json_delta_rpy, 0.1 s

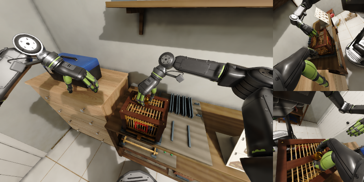R 433 -84 1055, 0 -1 -100, -42 91 0, 33, tips 15 22 125, 24 71 126, 7 70 125, -10 40 66, -21 39 60. L 453 226 1134, 0 0 -100, -1 100 0, 96, tips 15 12 123, 21 -106 124, 4 -106 125, -13 -107 122, -28 -104 102. Base. Camera 108 -6 1424, 74 -5 -67, -7 -100 0

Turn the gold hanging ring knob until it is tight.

{"right": {"position": {"x": 0.7, "y": 0.1, "z": -0.5}, "rotation": {"roll": -0.2, "pitch": -0.3, "yaw": 11.0}}}
